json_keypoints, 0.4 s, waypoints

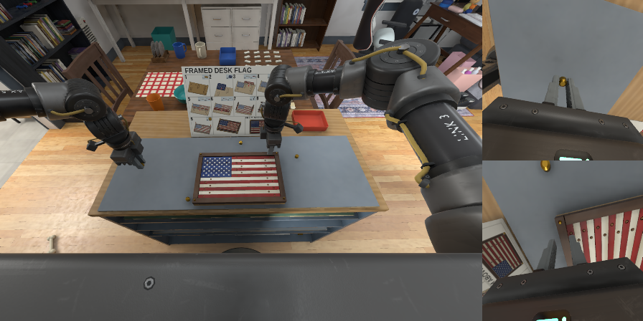R 556 -117 78, 1 -3 -100, -100 -2 0, 26. L 480 384 83, 0 0 -100, 100 2 0, 15. Base. Head 0 56. Camera 122 -1 638, 56 0 -83, 0 -100 0
{"right": {"points": [555.4, -113.8, 197.8, 579.1, -116.5, 78.0, 533.1, -117.4, 77.7]}, "left": {"points": [480.6, 383.4, 202.5, 497.8, 383.8, 82.5, 462.8, 383.2, 82.6]}, "base": [0.0, 0.0, 0.000], "head": [0.000, 0.980]}

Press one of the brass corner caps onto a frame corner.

{"right": {"points": [558.8, -236.2, 193.1, 581.9, -235.9, 73.1, 535.9, -236.9, 73.1]}, "left": {"points": [526.0, 240.8, 207.5, 535.9, 240.7, 87.5, 515.9, 240.4, 87.5]}}
